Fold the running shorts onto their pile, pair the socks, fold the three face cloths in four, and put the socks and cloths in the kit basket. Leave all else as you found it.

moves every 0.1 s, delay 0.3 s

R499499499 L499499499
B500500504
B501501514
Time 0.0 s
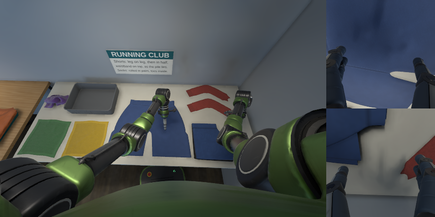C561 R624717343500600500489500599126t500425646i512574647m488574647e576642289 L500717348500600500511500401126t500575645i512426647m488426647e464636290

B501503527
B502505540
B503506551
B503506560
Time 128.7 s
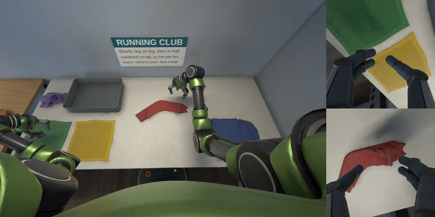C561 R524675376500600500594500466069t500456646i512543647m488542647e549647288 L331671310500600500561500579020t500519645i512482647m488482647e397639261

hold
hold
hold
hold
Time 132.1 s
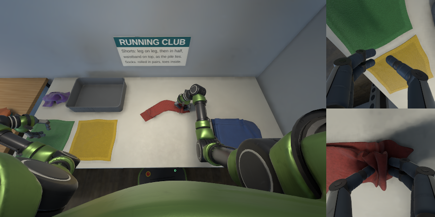C561 R535708367503600499598497481015t500486639i512519643m488519643e552650278 L330671310500600500561500579020t500519645i512482647m488482647e395639261

R498500500t500482507i500513504m500513504
Ri500509503m500509503
R499500500t500487504i500506502m500506502
R499502499t500495502i500501500m500500501
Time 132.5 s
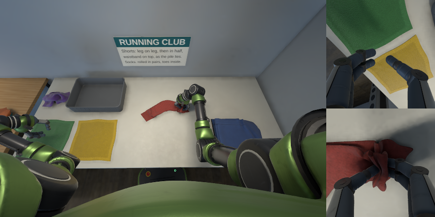C561 R534708367503600499598497481008t500490640i512515643m488514643e551650278 L330671310500600500561500579020t500519645i512482647m488482647e395639261

R498502499t500498501m500499500
R498503499t500505499i500495499m500495499
R498503499t500514495i500488497m500488496
R498503499t500522490i500481494m500481493
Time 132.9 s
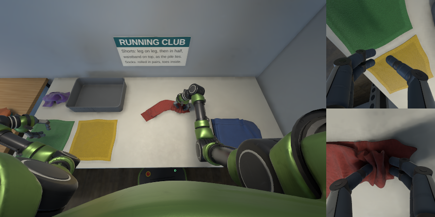C561 R533708368503600500598497481032t500476645i512525647m488525647e551650278 L330671310500600500561500579020t500519645i512482647m488482647e395639261

R499502499t500527486i500477491m500477490
R499500499t500520490i500482493m500482493
R498499500t500517492
Rt500517492
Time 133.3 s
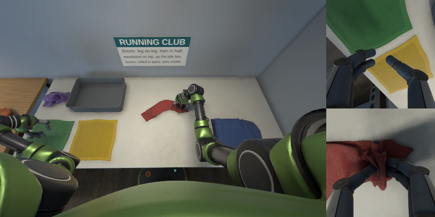C561 R532708368503600500598497480008t500489641i512514644m488514644e551650278 L330671310500600500561500579020t500519645i512482647m488482647e395639261

R498500500t500519490i500483493m500483493
R498500500t500520489i500482492m500482492
hold
R499500499
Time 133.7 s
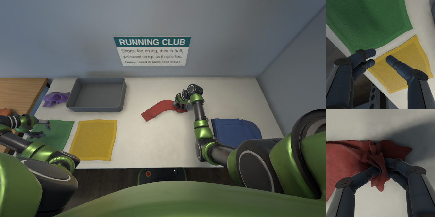C561 R531708368503600499598497480003t500492640i512512643m488511643e550650278 L330671310500600500561500579020t500519645i512482647m488482647e395639261

R499500499t500520489
R498500500
R498500500
R498500500i500481492m500481492
